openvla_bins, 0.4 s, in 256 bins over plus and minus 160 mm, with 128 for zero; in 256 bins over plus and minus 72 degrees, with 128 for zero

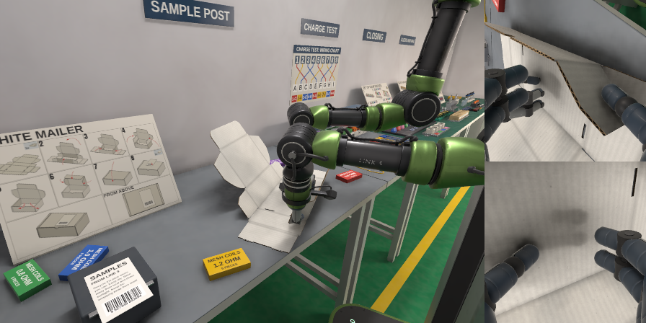R 161 89 864, -20 98 -4, -38 -11 -92, 50, tips 0 -33 145, 12 34 147, -12 34 147. L 169 108 712, 33 34 88, -28 92 -26, 66, tips 0 42 145, 12 -41 146, -12 -41 146. Base. Camera 432, 0 -93 -37

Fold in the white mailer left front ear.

128 128 128 128 128 128 160 128 126 127 128 128 128 128 128 128 145 123 172 128 128 128 133 128 128 128 128 128 128 128 128 128 128 128 128
